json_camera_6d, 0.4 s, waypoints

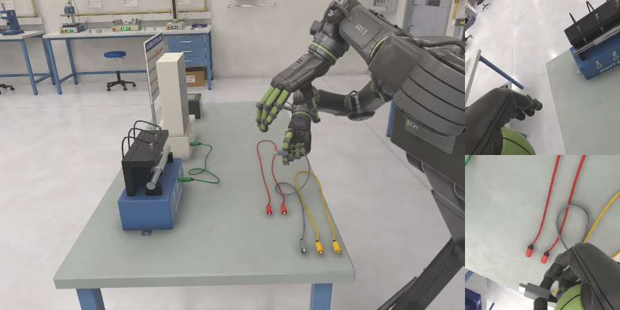R 145 -1 1030, -36 43 -83, 3 89 45, 2, tips 18 34 106, 18 57 108, 6 45 63, -10 42 57, -22 42 51. L 117 -72 772, 3 91 41, 98 -11 16, 96, tips 15 12 123, 21 -106 124, 4 -106 125, -13 -107 122, -28 -104 102. Base. Camera 1446, -3 -91 -41
{"right": {"position": [0.145, -0.001, 1.030], "rotation": [-0.934, -0.138, 0.330, 0.026, 0.894, 0.447], "gripper": 0.002, "thumb": [0.018, 0.034, 0.106], "index": [0.018, 0.057, 0.108], "middle": [0.006, 0.045, 0.063], "ring": [-0.010, 0.042, 0.057], "little": [-0.022, 0.042, 0.051]}, "left": {"position": [0.117, -0.072, 0.772], "rotation": [-0.194, -0.401, 0.895, 0.980, -0.111, 0.163], "gripper": 0.096, "thumb": [0.015, 0.012, 0.123], "index": [0.021, -0.106, 0.124], "middle": [0.004, -0.106, 0.125], "ring": [-0.013, -0.107, 0.122], "little": [-0.028, -0.104, 0.102]}, "base": [0.000, 0.000, 0.000]}

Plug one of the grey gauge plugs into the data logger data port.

{"right": {"position": [0.146, -0.001, 1.031], "rotation": [-0.934, -0.138, 0.330, 0.025, 0.895, 0.446], "gripper": 0.000, "thumb": [0.018, 0.040, 0.104], "index": [0.020, 0.050, 0.105], "middle": [0.006, 0.045, 0.063], "ring": [-0.011, 0.042, 0.056], "little": [-0.021, 0.041, 0.052]}, "left": {"position": [0.118, -0.072, 0.773], "rotation": [-0.194, -0.399, 0.896, 0.980, -0.111, 0.163], "gripper": 0.096, "thumb": [0.015, 0.012, 0.123], "index": [0.021, -0.106, 0.124], "middle": [0.004, -0.106, 0.125], "ring": [-0.013, -0.107, 0.122], "little": [-0.028, -0.104, 0.102]}, "base": [-0.010, -0.066, -0.007]}
